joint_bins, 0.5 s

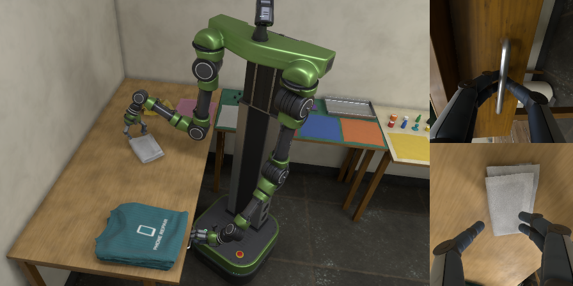R joints 67 0 118 26 -94 137, 263 -564 891, -10 3 -99, -95 30 10, 58, tips 0 -38 145, 12 37 146, -12 37 147. L joints -8 -2 53 62 -38 -98, 453 -1 655, 51 -85 -11, -6 9 -99, 0, tips 0 9 146, 12 -5 147, -12 -5 147. Torso joints 629. Base. Camera 1186 646 2113, -61 -45 -65, -62 78 5

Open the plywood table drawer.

128 128 128 128 128 128 119 128 128 128 128 128 128 128 128 128 128 128 128 128 128 128 0 128 113 117 128 140 121 128 140 121 128 128 128 128
